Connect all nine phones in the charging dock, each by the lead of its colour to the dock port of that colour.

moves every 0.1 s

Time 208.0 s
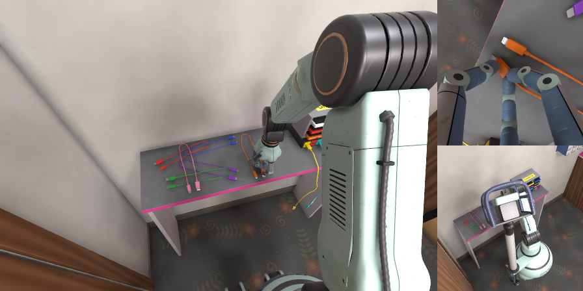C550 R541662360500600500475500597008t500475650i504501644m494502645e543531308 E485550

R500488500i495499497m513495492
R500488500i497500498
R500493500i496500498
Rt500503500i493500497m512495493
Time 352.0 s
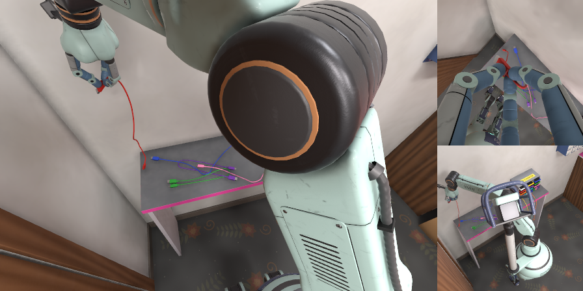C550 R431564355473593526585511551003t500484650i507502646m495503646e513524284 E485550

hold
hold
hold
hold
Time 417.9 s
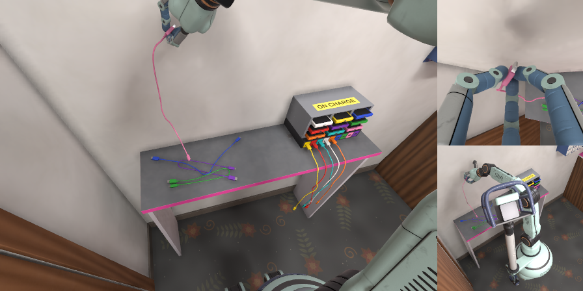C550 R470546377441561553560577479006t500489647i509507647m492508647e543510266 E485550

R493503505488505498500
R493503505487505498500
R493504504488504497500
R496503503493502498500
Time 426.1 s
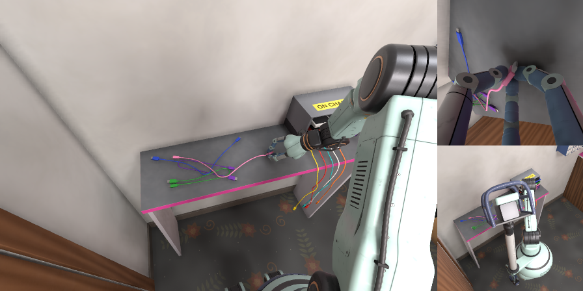C550 R553663377440575528531554422008t500487647i509507646m492508647e570544317 E485550

Rt500491497
Rt500488498i503502500m496502500
Rt500485501i500499501m500499501
Rt500490503i498498501m501497501
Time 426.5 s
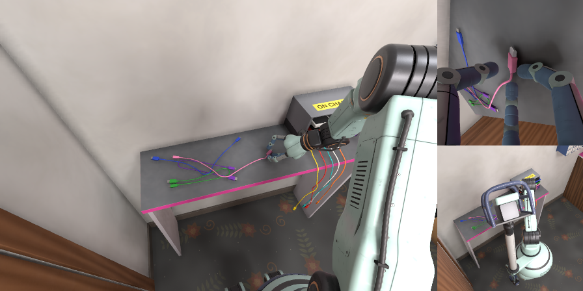C550 R553663377440575528531554422027t500472644i515511646m485511646e570544317 E485550

Ri498497500
Rt500500501m501498500
hold
hold
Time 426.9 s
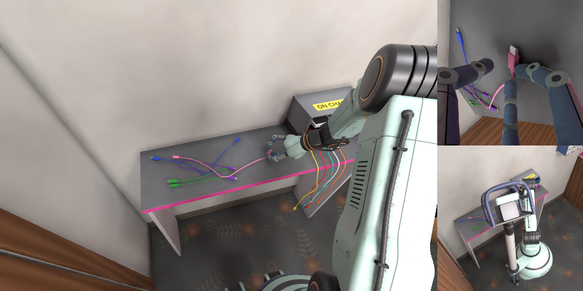C550 R553663377440575528531554422027t500468647i514508646m487508647e570544317 E485550

R502499497m500499500
R504497495
R505492494
R505488493
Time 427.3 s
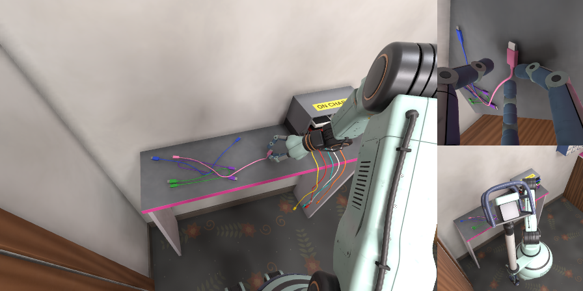C550 R555661376440575529531554422026t500468647i514508646m487508647e570542315 E485550

R504484494
R502483496
R501489499
hold
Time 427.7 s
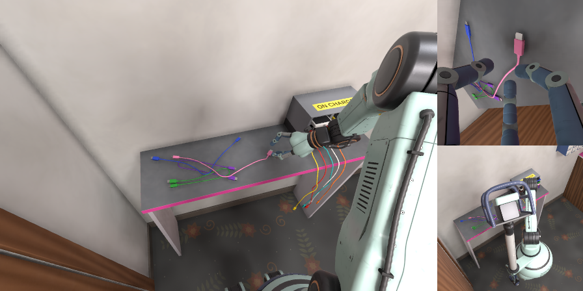C550 R556655374441575529531554422026t500468647i513508646m487508647e570537312 E485550

hold
hold
R500492500502497499500
R500485500505492497500
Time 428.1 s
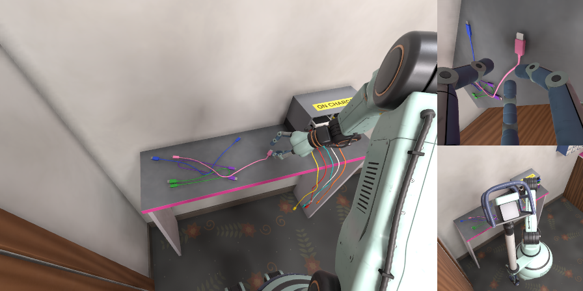C550 R556653374440575528533555423026t500468647i513508646m487508647e569537311 E485550

R500488500509485493500
R499494501513479490500
R499496502515476490500
R499497501514475490500
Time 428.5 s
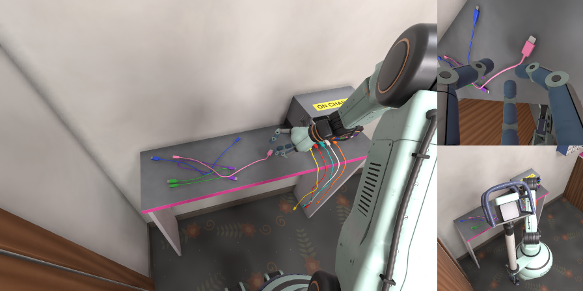C550 R556650374443578525559561447026t500468647i513508646m487508647e568534309 E485550

R498499501514475490500
R498500502514475490500
R499501502513474490500
R499502502513474491500
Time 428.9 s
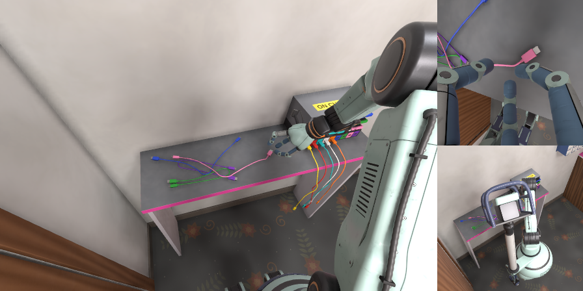C550 R555650375447582520582556487026t500468647i513508646m487508647e566534309 E485550

R498502502513474492500
R498502501512474492500
R499502501512473491500
R499502502512473492500
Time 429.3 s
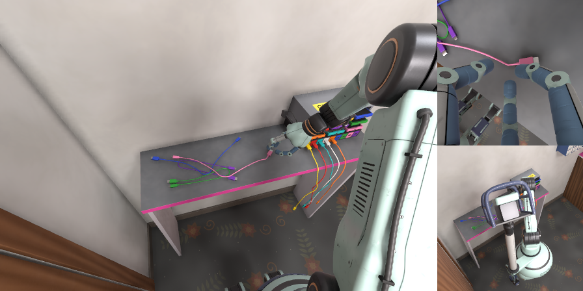C550 R555651375450585515584543531026t500468647i513508646m487508647e564534310 E485550

R499501502512473492500
R498501501512473492500
R498501501512473493500
R499502501511472493500
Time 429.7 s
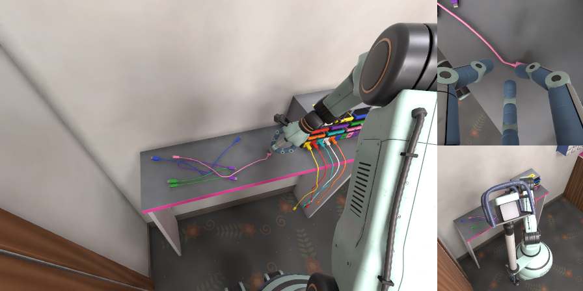C550 R554651376455589512567524570026t500468647i513508646m487508647e562535311 E485550

R499502502510472493500
R498501502510472493500
R498501501510472494500
R499501501510472494500
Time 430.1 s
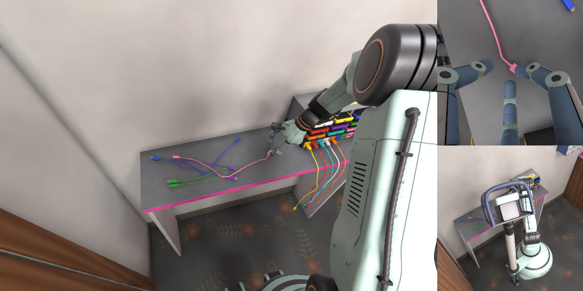C550 R554652376460592508533506594026t500468647i513508646m487508647e561535311 E485550

R499502501510472494500
R499502502510471494500
R499502502509471494500
R498501501508471494500
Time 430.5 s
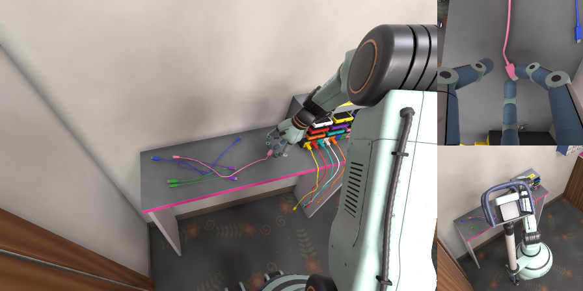C550 R553653377466594506489490599026t500468647i513508646m487508647e559535312 E485550

R498501501508471494500
R499501501508471494500
R499502501507471495500
R498502501507471495500
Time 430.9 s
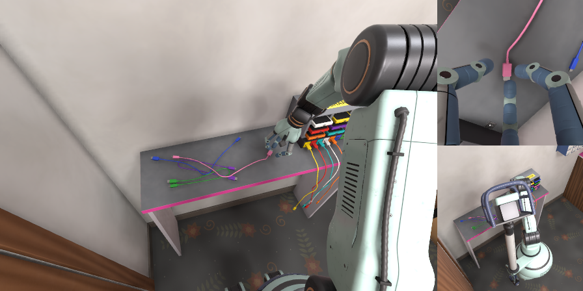C550 R553654377473596503447482583026t500468647i513508646m487508647e557536312 E485550

R498502501506471495500
R499501501506470495500
R499502501506470495500
R498502501505470496500
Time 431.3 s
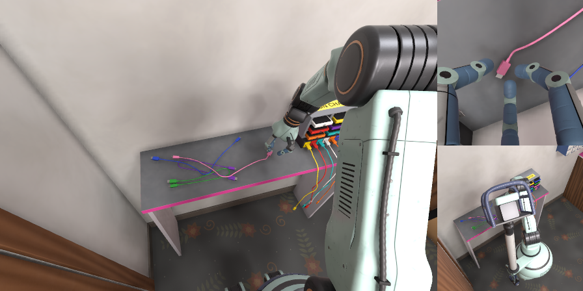C550 R553654378480598502415481549026t500468647i513508646m487508647e554536313 E485550

R498502501505470496500
R499501502505470495500
R499501501504470495500
R498502501503471496500
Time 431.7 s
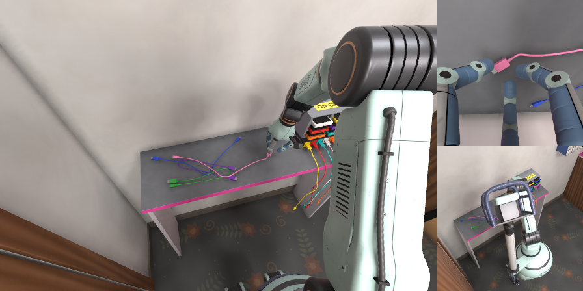C550 R552655378486599500401486504026t500468647i513508646m487508647e552536313 E485550

R498502502503470496500
R498502502503470496500
R498503501503470496500
R499503501503470496500
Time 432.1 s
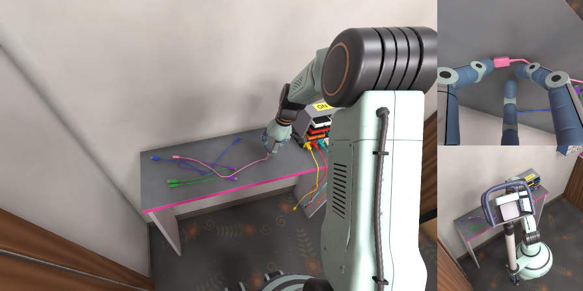C550 R551656379492600500409493459026t500468647i513508646m487508647e550537314 E485550

R499503501502470496500
R498503501501470496500
R499505501500474497500
R500507500500479497500
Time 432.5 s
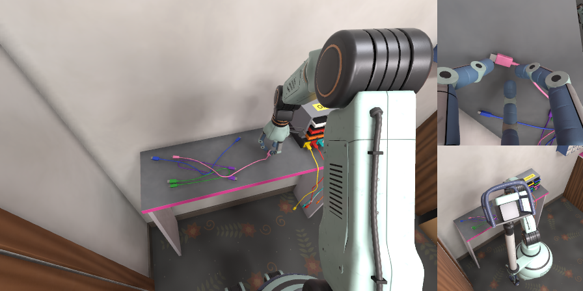C550 R551658379498600500435499424026t500468647i513508646m487508647e549538315 E485550

R500505500500488498500
hold
hold
R500506499500500500500
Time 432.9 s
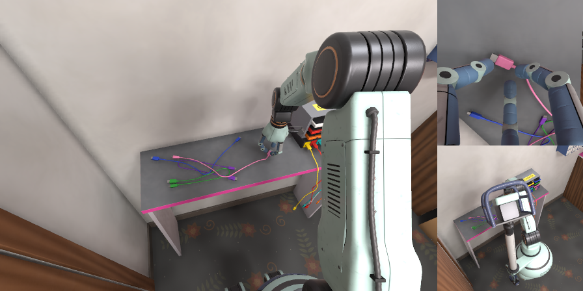C550 R551659379500600500443500418026t500468647i513508646m487508647e548538316 E485550

R500512498
R500512498
R500508499
R500505500
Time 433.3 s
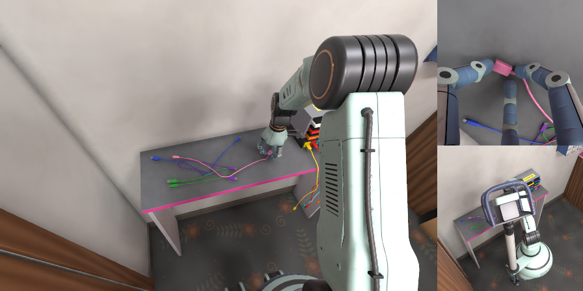C550 R551664379500600500443500418026t500468647i513508646m487508647e548540317 E485550

R500503500
R500502500
R500502500
Rt500501499
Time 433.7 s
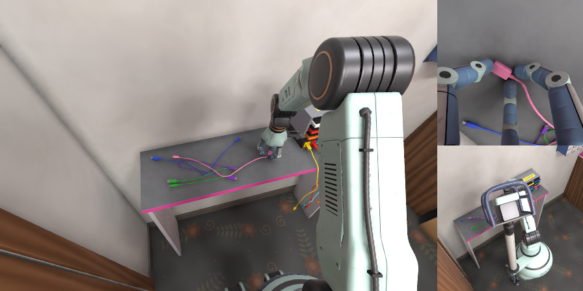C550 R551665379500600500443500418026t500467647i513508646m487508647e548541318 E485550

Rt500502499
hold
Rt500502500
hold
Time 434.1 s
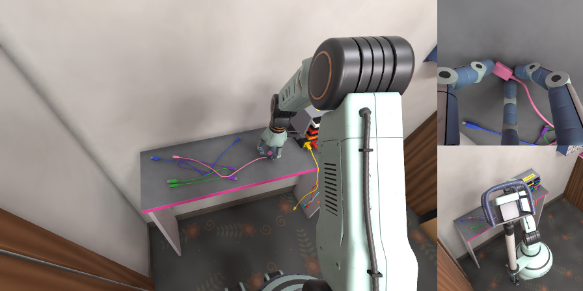C550 R551665379500600500443500418025t500469646i513508646m487508647e548541318 E485550

R500501500
Rt500500501
R500502500t500499501
Rt500498501
Rt500497501
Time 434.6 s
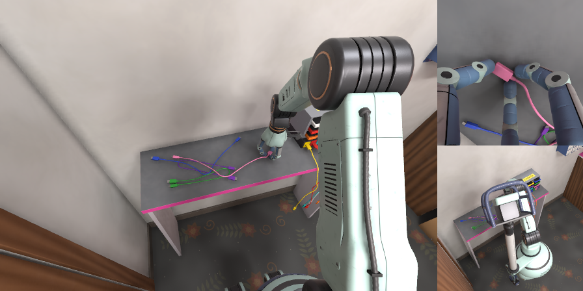C550 R551665379500600500443500418026t500469647i513508646m487508647e548541318 E485550

Rt500496500
Rt500496500i495497500m505497500
R500501500t500496500i489494496m511494496
Rt500498500m513492494
Rt500501500i486492493m518490489
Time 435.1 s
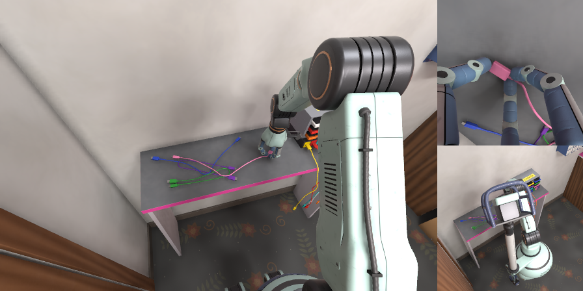C550 R551665379500600500443500418019t500464647i508504645m493504645e548541318 E485550

Rt500506500i484491491m518489488
Rt500510500i483492491m519490486
Rt500514498i482493489m520491484
Rt500517496i483495490m518493486
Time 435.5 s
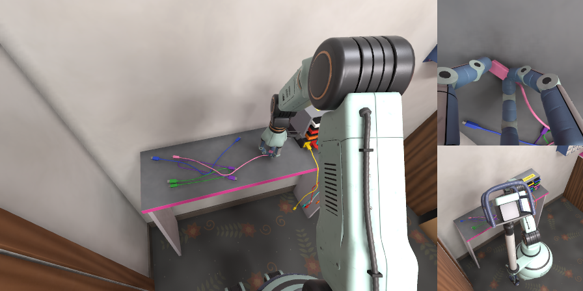C550 R551665379500600500443500418015t500465648i505501644m494501644e548541318 E485550

Rt500519494i492498496m509497495
Rt500521492i496499497m505499497
Rt500522491i497498498m505498498
Rt500519491i494495495m508494495
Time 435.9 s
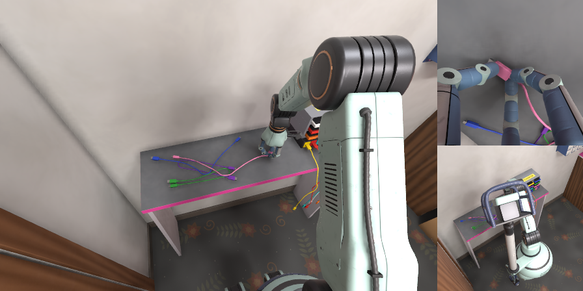C550 R551664379501600500443501418011t500476644i505506645m494506646e548541318 E485550

Rt500508496i491491493m511490492
Rt500501499i489487489m513486488
R500501500t500495502i490485490m510485490
R500499501t500490505i490486490m510485490
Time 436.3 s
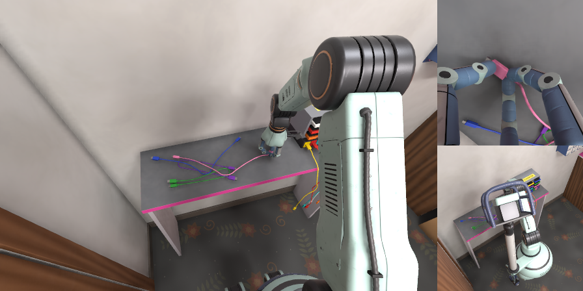C550 R551664379500600500443500418012t500470645i506498643m494499643e548541318 E485550

R501498501t500489505i489490491m511489490
R501497502t500490505i486496492m514495491
R501498502t500495502i492504498m511502495
R501496502t500505499i495507500m506506499
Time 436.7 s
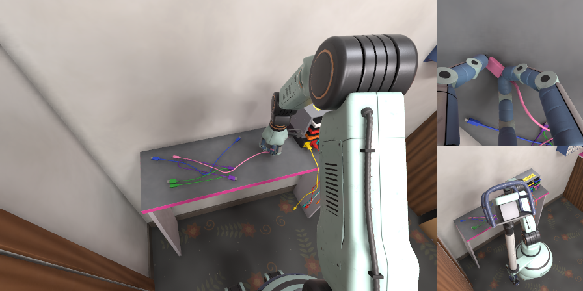C550 R551663379500600500443500418020t500460650i506496642m495496642e548540317 E485550

R501496501t500512495i496506500m504506500
Ri496504500m504504500
Rt500503498i496503499m504502499
Ri493503498m507502498
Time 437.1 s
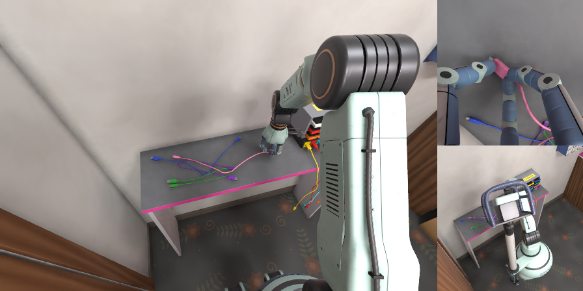C550 R552662379500600500443500418012t500470646i506501644m494502644e548540317 E485550

R500499501t500498501i490502496m510501496
R501497501i487501494m509500496
R501498501i493499496m505498497
Ri496498497m504498497
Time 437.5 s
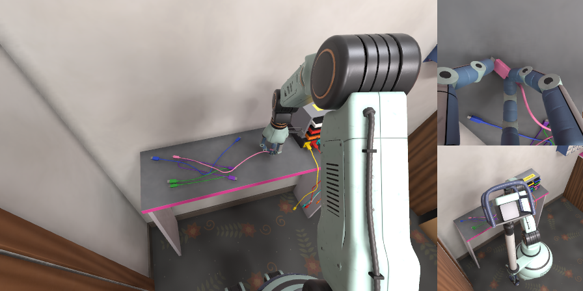C550 R552661380500600500443500418014t500468647i505503645m494503645e548540317 E485550

Ri496498498m504498498
Ri496499498
Ri493498497m507498497
Ri490498495m510497495
Ri487498493m512497493
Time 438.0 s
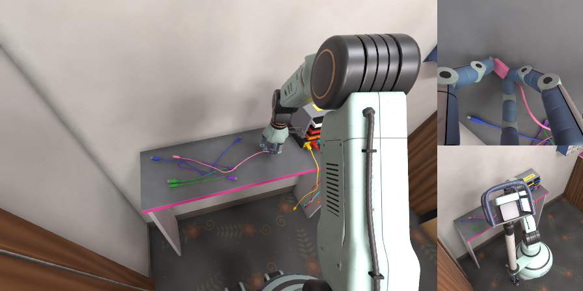C550 R552661380500600500443500418013t500468647i505501644m495501644e548540317 E485550

Ri491499496m506499497
Ri495500498m504499498
Ri496500498m504500498
Ri497500498m504500498
Ri494500497m506500497
Ri491500495m509499495
Ri488500493m512499493
Ri491500495m508499496
Ri495500498m505499498
Ri496500499m504499499
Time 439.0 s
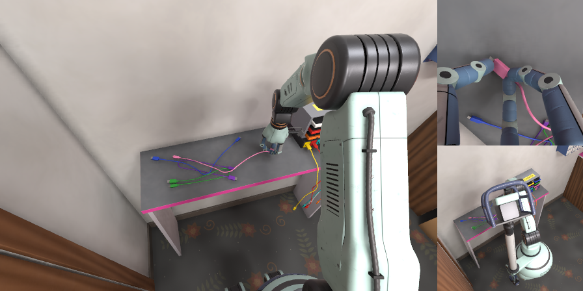C550 R552661380500600500443500418013t500468647i506502644m495502644e548540317 E485550

Rm503499499
Ri493499497m505499497
Ri490499495m508498495
Ri487499493m511498493
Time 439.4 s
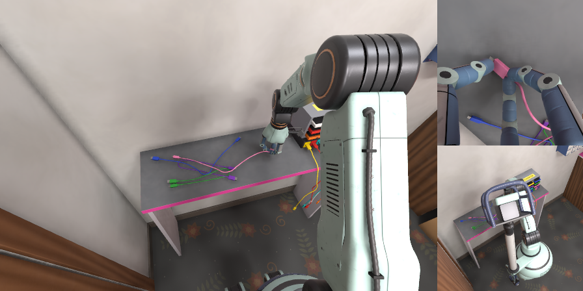C550 R552661380500600500443500418013t500468647i505501644m494502644e548540317 E485550

Ri490499495m508499496
Ri494500497m505499498
Ri496500498m504500498
Ri497500498
Ri495500498m505499498
Ri492500496m508499496
Ri489499495m511499495
Ri486499493m512498494
Ri493499497m506499497
Ri496500498m504499498
hold
Rm504499498
Ri493499497m507499497
Ri490499495m510498495
Ri488499493m512498493
Ri491499495m508499496
Ri495500498m505499498
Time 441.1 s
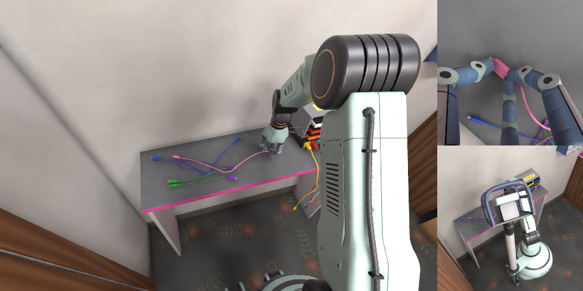C550 R552661380500600500443500418013t500468647i506502644m494502644e548540317 E485550

Ri496500498m504499498
hold
Ri494500497m506499497
Ri491499495m509499495
Ri488499494m511498494
Ri490499495m508499496
Ri494500498m505499498
Ri496500498m504500498
Ri496500498
Ri494500497m506499497
Ri491499495m509499495
Ri488499494m512498494
Ri489499494m509498495
Ri494500497m505499497
Ri496500498m504499498
Ri496500499
Ri495500498m505499498
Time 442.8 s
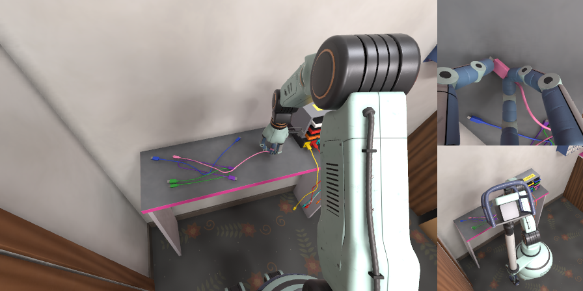C550 R552661380500600500443500418013t500468647i505502644m494502644e548540317 E485550

Ri492499497m508499497
Ri489499495m511498495
Ri486499493m514498493
Ri492499496m507499496
Ri495500497m505499497
Ri496500498m504500498
Ri497500498
Ri494500497m506499497
Ri491499495m509499495
Ri488499493m512498493
Ri489499494m509498495
Ri494499497m505499497
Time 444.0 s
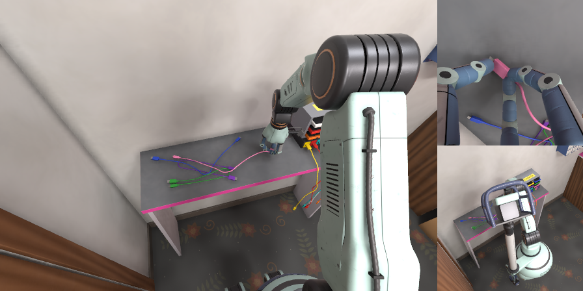C550 R552661380500600500443500418013t500468647i506501644m494502644e548540317 E485550

Ri496500498m504499498
Ri496500499m504500499
Ri495500498m505500498
Ri492500497m508499497
Ri489499495m511498495
Ri486499493m513497493
Ri492499496m507499496
Ri495499497m504499497
Ri496500498m504499498
Rm504499498
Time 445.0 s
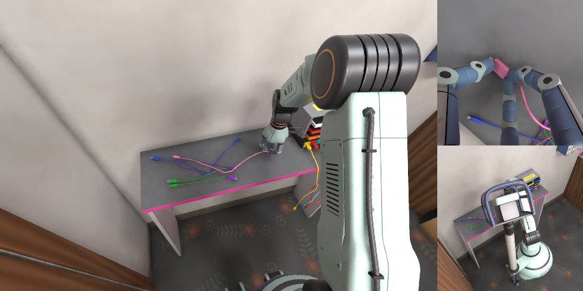C550 R552661380500600500443500418013t500468647i505502644m494502644e548540317 E485550

Ri494500497m507499497
Ri491499495m510499495
Ri488499493m513498493
Ri491499495m508499496
Ri495500498m505499498
Ri496500498m504499498
hold
Ri494499497m506499497
Ri491499495m509499495
Ri488499494m511498494
Rm510499495
Ri493500497m505499497
Ri496500498m504499498
hold
Ri494500498m505499498
Rt500510500i491499496m508499496
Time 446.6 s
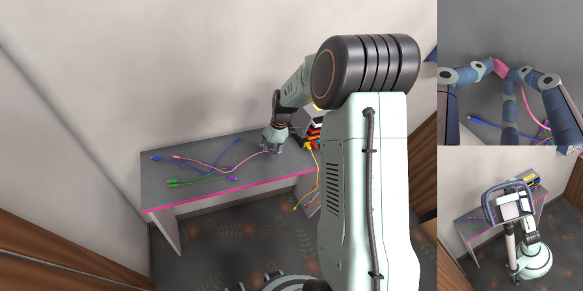C550 R552661380500600500443500418013t500469647i505502644m494502644e548540317 E485550

Rt500510502i489499494m511498494
Rt500511502i486499493m512498494
Rt500513500i493499497m506499497
Rt500514498i496499498m505499498
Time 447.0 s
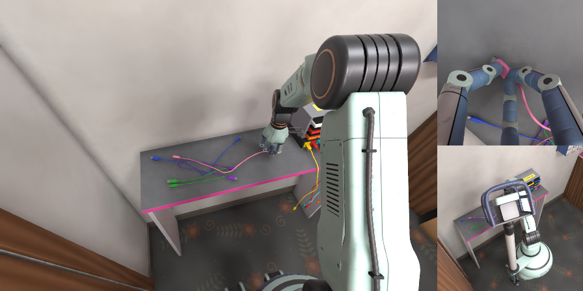C550 R552661380500600500443500418005t500481649i505503645m494503645e548540317 E485550

Rt500517496i497499498m504498498
Rt500520493i495496496m506496496
Rt500522489i492492493m509492493
Rt500519488i490488491m511487491
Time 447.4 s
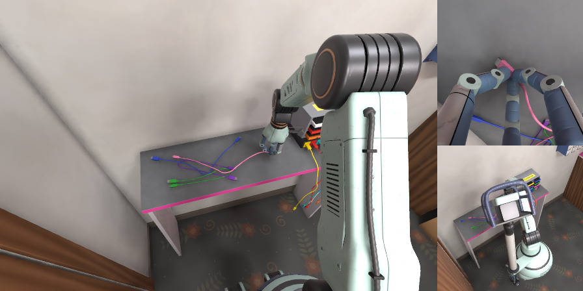C550 R552661380500600500443500418002t500493646i506508646m495508646e548540317 E485550

Rt500512490i490484490m509483490
Rt500507492i490483490m508481490
Rt500501495i492487493
hold
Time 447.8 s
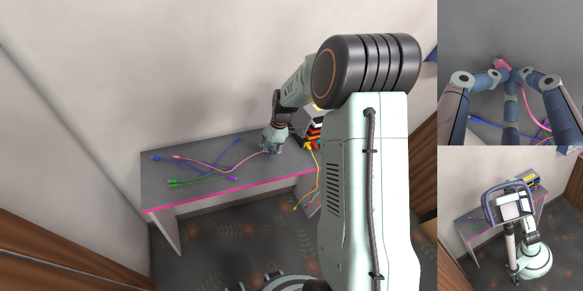C550 R552661380500600500443500418000t500489643i506504645m494504645e548540317 E485550

hold
hold
hold
R496488499500501500500
R491475498500503501500
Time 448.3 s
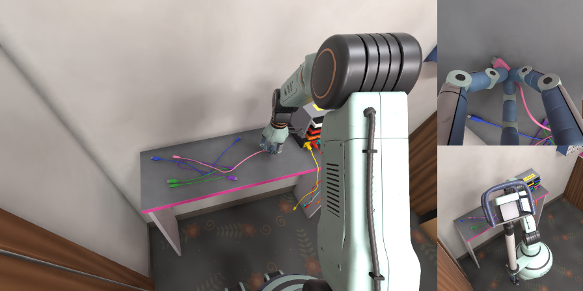C550 R551659380500600500443500418000t500488643i506502645m494502645e548539315 E485550

R484466496500504502500
R479462494500506502500
R477461494500507502500
R475462494500507503500
